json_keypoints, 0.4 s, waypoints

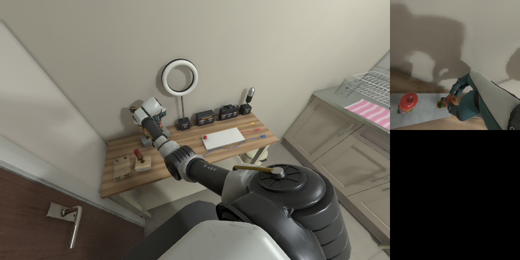R 673 -212 127, 1 1 -100, 87 -49 1, 19, tips 14 27 124, 24 61 125, 6 61 124, -10 43 55, -22 41 50. Base. Head -36 47. Camera 57 -49 697, 55 -40 -74, -59 -81 0
{"arm": {"points": [671.7, -213.2, 247.0, 656.2, -202.2, 126.9, 690.4, -221.6, 127.1], "thumb": [14.3, 26.7, 123.9], "index": [23.5, 60.7, 124.7], "middle": [6.5, 61.5, 124.1], "ring": [-9.9, 42.9, 55.3], "little": [-22.0, 41.5, 50.4]}, "base": [0.0, 0.0, 0.000], "head": [-0.626, 0.828]}

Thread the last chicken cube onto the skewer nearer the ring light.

{"arm": {"points": [667.6, -218.1, 254.1, 642.8, -202.0, 134.0, 694.6, -231.4, 134.2], "thumb": [14.7, 19.2, 124.4], "index": [23.7, 73.3, 124.7], "middle": [6.4, 73.3, 124.6], "ring": [-9.9, 41.1, 61.2], "little": [-21.4, 39.7, 55.1]}, "base": [0.0, 0.1, 0.000]}
